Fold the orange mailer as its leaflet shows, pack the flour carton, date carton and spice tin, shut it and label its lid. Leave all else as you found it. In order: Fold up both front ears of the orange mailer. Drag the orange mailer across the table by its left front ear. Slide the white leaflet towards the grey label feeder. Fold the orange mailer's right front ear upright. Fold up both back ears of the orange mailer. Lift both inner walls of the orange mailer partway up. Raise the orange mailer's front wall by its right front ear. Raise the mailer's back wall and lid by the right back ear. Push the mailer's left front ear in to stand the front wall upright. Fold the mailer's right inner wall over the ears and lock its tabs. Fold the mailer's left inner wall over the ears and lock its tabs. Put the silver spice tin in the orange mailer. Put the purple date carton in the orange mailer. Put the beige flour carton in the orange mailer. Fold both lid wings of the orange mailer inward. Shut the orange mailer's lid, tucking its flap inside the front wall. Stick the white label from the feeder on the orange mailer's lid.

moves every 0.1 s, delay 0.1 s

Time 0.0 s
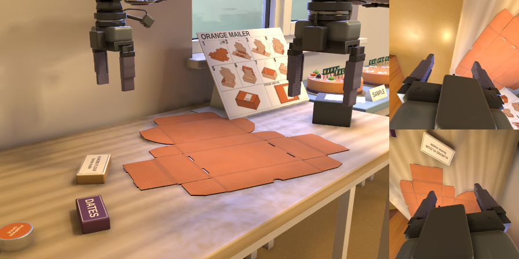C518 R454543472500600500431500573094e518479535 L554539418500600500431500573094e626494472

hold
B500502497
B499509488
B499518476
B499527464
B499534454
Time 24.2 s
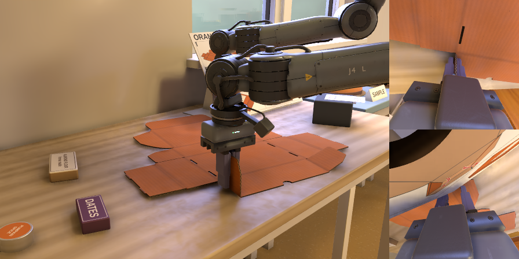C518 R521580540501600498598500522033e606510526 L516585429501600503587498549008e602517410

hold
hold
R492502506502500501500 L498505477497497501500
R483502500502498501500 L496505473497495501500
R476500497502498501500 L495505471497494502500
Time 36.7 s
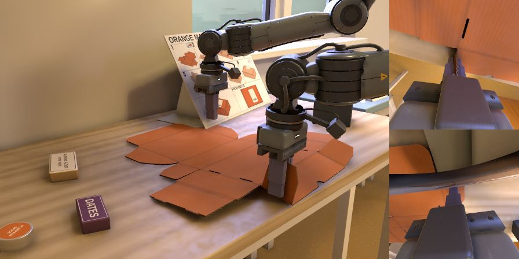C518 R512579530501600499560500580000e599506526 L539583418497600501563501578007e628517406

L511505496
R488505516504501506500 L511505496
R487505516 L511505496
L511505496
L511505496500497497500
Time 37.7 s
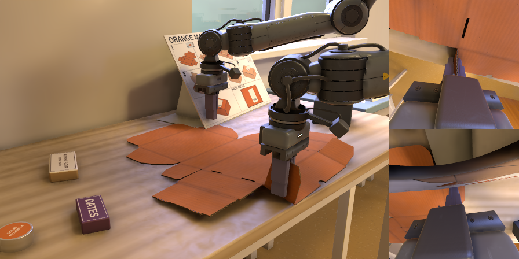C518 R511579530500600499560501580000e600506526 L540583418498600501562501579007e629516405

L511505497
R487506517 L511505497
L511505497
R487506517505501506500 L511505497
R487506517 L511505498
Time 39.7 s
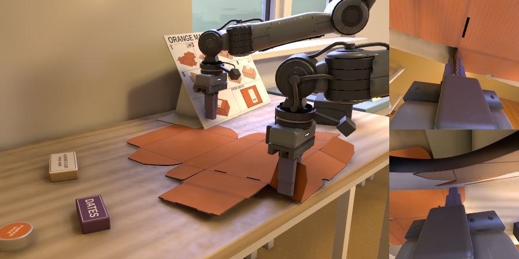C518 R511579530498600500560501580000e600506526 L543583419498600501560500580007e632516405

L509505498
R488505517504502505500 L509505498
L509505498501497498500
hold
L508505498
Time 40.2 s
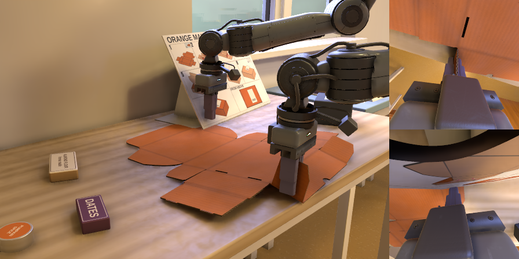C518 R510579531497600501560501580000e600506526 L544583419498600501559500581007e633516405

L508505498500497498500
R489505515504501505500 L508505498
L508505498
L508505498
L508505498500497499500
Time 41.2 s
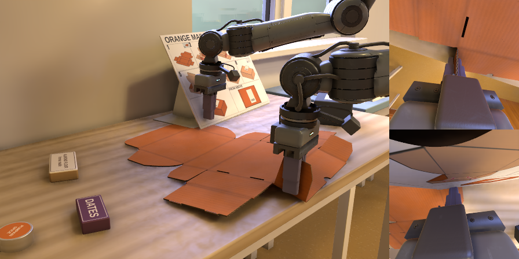C518 R509579531496600502560501580000e600507526 L546583420499600501558500582007e634515404

hold
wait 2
L506505497
R492504511
hold
hold
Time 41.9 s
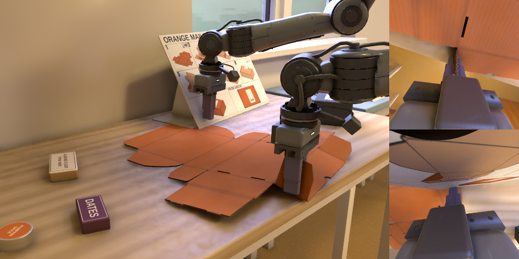C518 R509579532495600502560501580000e600506527 L546583420499600501557500582007e634515405

hold
hold
hold
hold
L505505496500498500500
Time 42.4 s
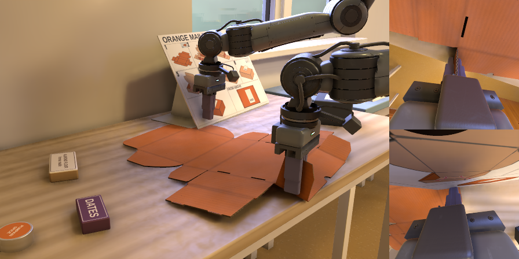C518 R509580532495600503560501580000e600506527 L546583420500600501557499582007e634515405

R493504510 L506505496
L507505496500497500500
hold
L508505495
R493504510 L508505495
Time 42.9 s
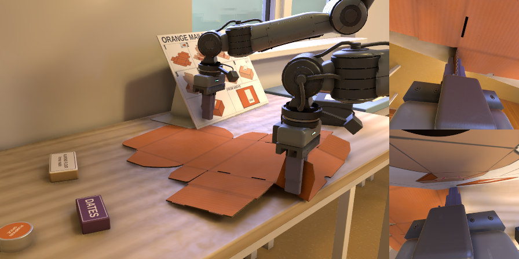C518 R508580532495600503560501580000e599506527 L547583420499600501556500583007e635515404

R493504511 L509505495500498499500
L509505495
R493503511 L510505494
R492504511 L510505494
L510505494
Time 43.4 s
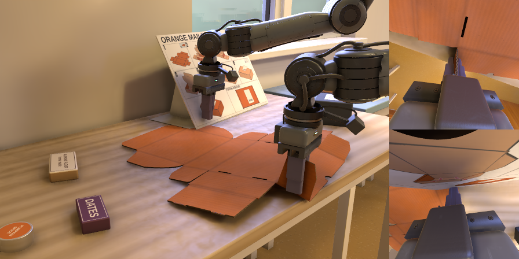C518 R508580532495600503560501580000e599506527 L547583420499600502556500583007e636515405

L510505494499497498500
L511506494
R492505512 L511505493
L511505494
L511505494
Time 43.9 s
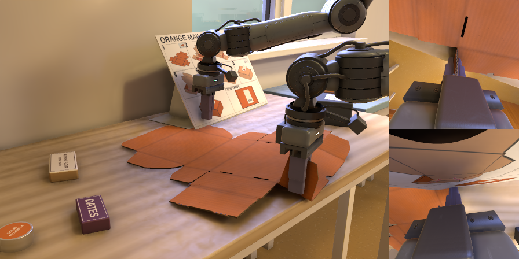C518 R508580532495600502560501580000e598506527 L548583420499600501554500584007e637514404

L511506494
L511506495500498499500
L511506495
L511506495499498498500
L511506496499498498500
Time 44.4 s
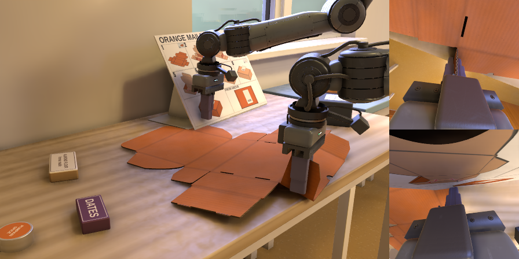C518 R508580532495600502560501580000e598506527 L549583420498600502554500584007e638514404

L511506496
L511506496
L511506497500498498500
R492505512 L512506497
hold
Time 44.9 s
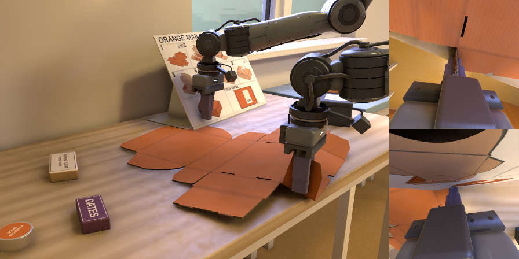C518 R507580532495600502560501580000e598506527 L550583420498600501553500585007e638514404

R493504513 L511506497
L512506498500498498500
hold
L512506498
hold
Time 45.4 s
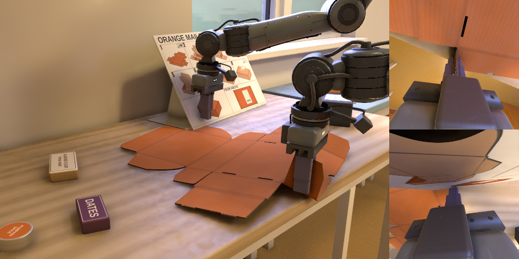C518 R507579532495600502560501580000e598505527 L551583421499600501552500586007e639514403

R493505512 L512506498
L512505498500498499500
hold
R493505513 L511506498
L511506498
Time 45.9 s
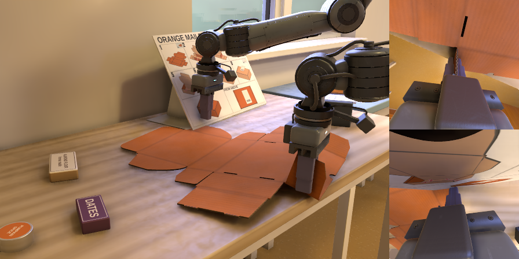C518 R507580532495600502560501580000e598505527 L552583421498600501551500586007e640513403

L511506499500499498500
L512506499
L512506499500499498500
L512506499500498498500
hold
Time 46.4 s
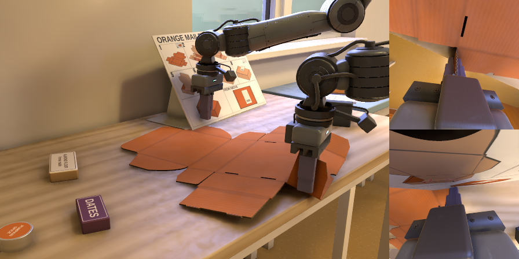C518 R507580532495600502560501580000e598505527 L553583421498600501550500587007e641513402

L511506499
R493505513 L511506499
L512505499
hold
R493504513 L511505499500499498500
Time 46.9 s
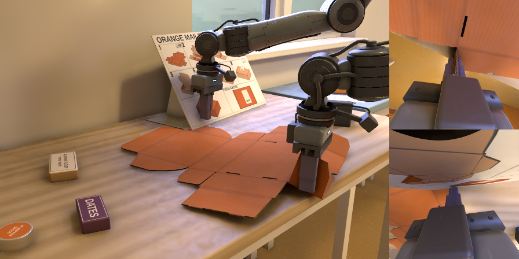C518 R507580532495600502560501580000e597505527 L554583422498600501549500587007e641513402

L511506499
L511505499
R493505513 L511505499500498499500
L511505499
L511505499
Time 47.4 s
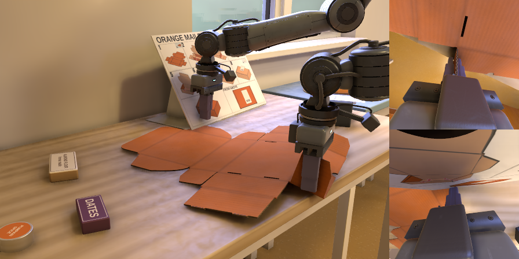C518 R507580532495600502560501580000e597505527 L555583422498600501548500588007e642513401

hold
L511506499500499498500
hold
L511505499
R493505513 L511505499
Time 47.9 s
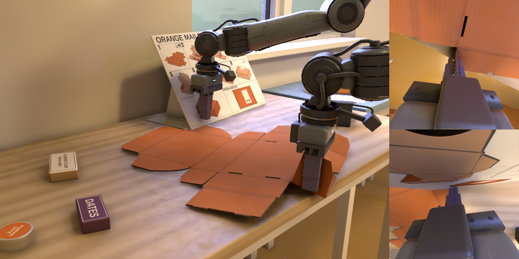C518 R507580532495600502560501580000e597505527 L555583423499600501547499588007e643512401

L511505499500499498500
L511505499
L511505499
L511505499499499499500
R492504513 L511505499
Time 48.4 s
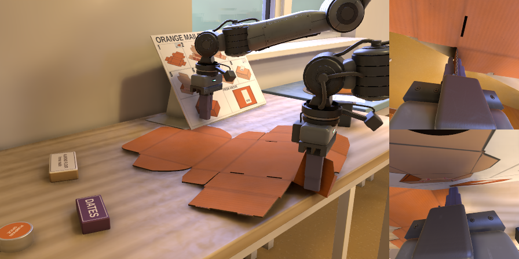C518 R507580532495600502560501580000e597505527 L556583423499600501547499588007e643512401

L511505499500499498500
R493505514 L511505499
L511505499
L511505499500499498500
L511505499
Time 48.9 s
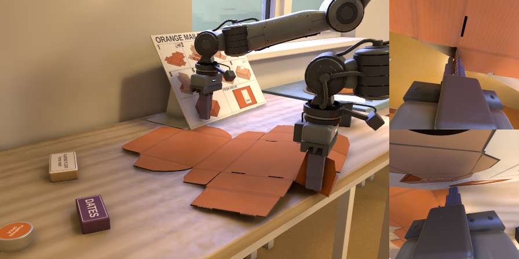C518 R506579532495600502560501580000e597505527 L557583424499600501546499589007e644512400

R492505513 L511505499500499499500
L511505499
L511505499500499498500
L511505499
L511505499499499498500
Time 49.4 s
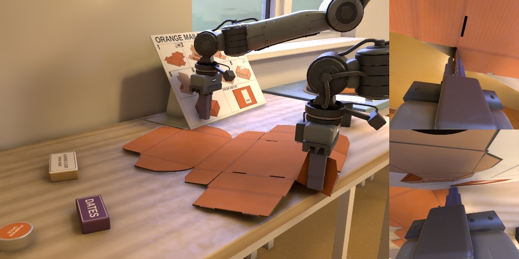C518 R506579532496600502560501580000e597505527 L558583424499600502545499589007e644512400

L511505499
L511505499500499499500
L511505499
R493505514 L511505499500499498500
R492505514 L511505499
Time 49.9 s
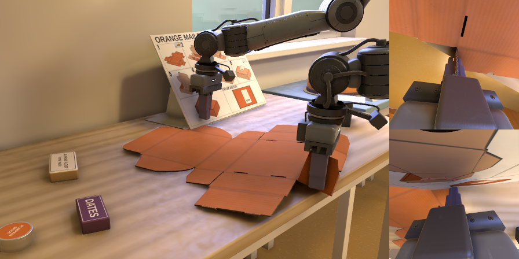C518 R506579532496600502560501580000e597505527 L559583425498600501544499590007e645511399

L511505500
L511505500
L511505500500498499500
L511505499
L511505499500499498500
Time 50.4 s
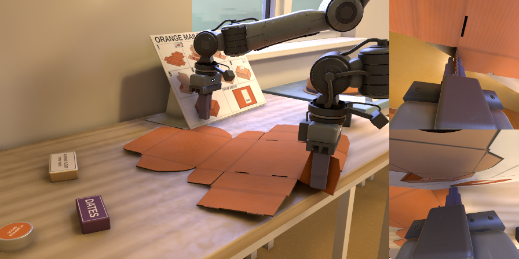C518 R506579532496600502560501580000e596504527 L560583425498600501543500590007e645511398

hold
hold
hold
hold
hold
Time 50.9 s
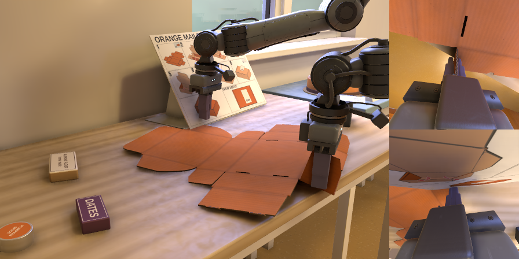C518 R506579532496600502560501580000e596504527 L560583425499600502543499590007e646511399

L510505497
R492505514 L510505497499499499500
L511505497
R492506515 L511505496
R492506515 L512505496
